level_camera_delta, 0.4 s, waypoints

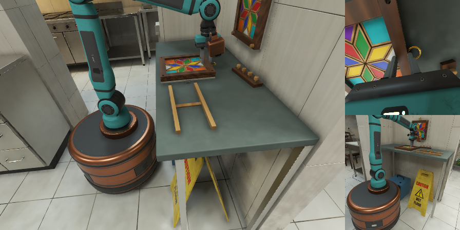R 148 334 834, 0 100 0, 100 0 9, 29. Camera 1232, -4 63 78, 100 6 0

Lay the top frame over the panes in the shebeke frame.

R500503500500500500515
